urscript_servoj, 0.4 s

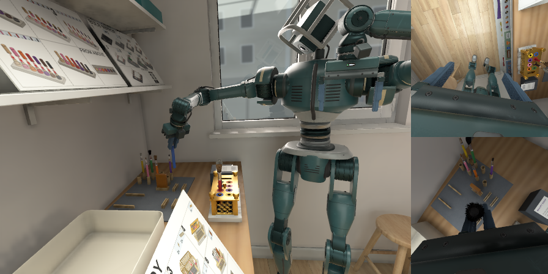R joints 70 73 -74 95 -120 106 -54, 409 -529 255, -15 -48 -86, -95 30 0, 15. L joints 110 34 -85 105 -70 101 -106, 402 112 432, 0 0 -100, 0 -100 0, 110. Torso joints 488. Base. Camera 1093 108 517, -81 -54 -24, -54 84 -6
servoj([1.2144, 1.2753, -1.2842, 1.6600, -2.0975, 1.8472, -0.9416]) # right
rq_move(221) # right
servoj([1.9200, 0.6002, -1.4849, 1.8366, -1.2139, 1.7615, -1.8566]) # left
rq_move(0) # left
set_torso([0.488])
set_base([0.000, 0.000, 0.0000])

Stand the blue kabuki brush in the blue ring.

servoj([1.3601, 1.0313, -1.4227, 1.5649, -1.9111, 2.0101, -0.4795]) # right
rq_move(255) # right
servoj([1.9208, 0.6005, -1.4840, 1.8360, -1.2124, 1.7623, -1.8570]) # left
set_base([0.000, 0.000, -0.0002])
